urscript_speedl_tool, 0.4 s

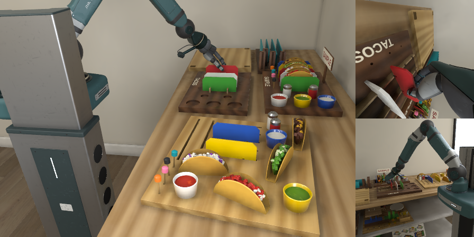R 164 408 1221, 59 74 -33, 34 15 93, 0, tips 16 38 125, 21 53 122, 5 52 121. Base. Camera 495, -3 46 89, 100 6 0

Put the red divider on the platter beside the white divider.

speedl(in_tool([0.020, 0.004, 0.023, 0.00, 0.00, 0.00]), a=5)
rq_move(255)
set_thumb([0.000, 0.000, 0.000])
set_index([0.000, 0.000, 0.000])
set_middle([0.000, 0.000, 0.000])
set_base([0.000, 0.000, 0.000])
